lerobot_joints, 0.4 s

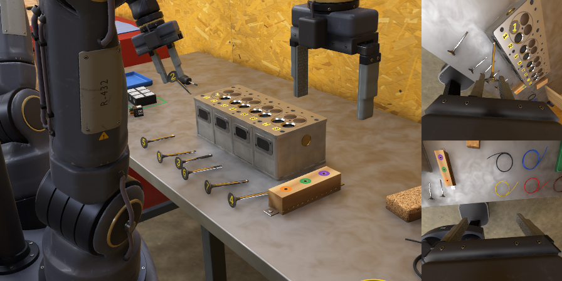R joints -25 1 -26 88 -20 91 -1, 376 -320 1170, 0 0 -100, 0 -100 0, 110. L joints 33 15 22 93 -4 65 34, 461 301 1049, 14 -34 -93, 69 -64 34, 31. Torso joints 521. Camera -115 -812 1416, 47 78 -40, 84 -54 -7
{"right_j1.pos": -25.2, "right_j2.pos": 0.6, "right_j3.pos": -25.7, "right_j4.pos": 88.4, "right_j5.pos": -19.8, "right_j6.pos": 90.9, "right_j7.pos": -0.9, "right_grip.pos": 100, "left_j1.pos": 33.3, "left_j2.pos": 15.1, "left_j3.pos": 22.2, "left_j4.pos": 93.1, "left_j5.pos": -4.4, "left_j6.pos": 64.6, "left_j7.pos": 33.8, "left_grip.pos": 28, "t1.pos": 520.5}

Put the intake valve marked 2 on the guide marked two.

{"right_j1.pos": -25.2, "right_j2.pos": 0.5, "right_j3.pos": -25.6, "right_j4.pos": 88.5, "right_j5.pos": -19.8, "right_j6.pos": 90.9, "right_j7.pos": -0.8, "right_grip.pos": 100, "left_j1.pos": 29.5, "left_j2.pos": 29.1, "left_j3.pos": 19.9, "left_j4.pos": 70.5, "left_j5.pos": 5.4, "left_j6.pos": 80.4, "left_j7.pos": 55.1, "left_grip.pos": 19, "t1.pos": 520.5}
